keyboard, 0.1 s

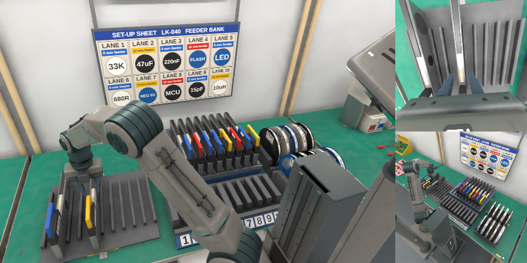R -357 726 652, 0 100 0, 96 0 29, 36. Base. Camera 827, 2 58 81, 100 -3 0

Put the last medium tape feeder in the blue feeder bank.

> f12 s1 j1
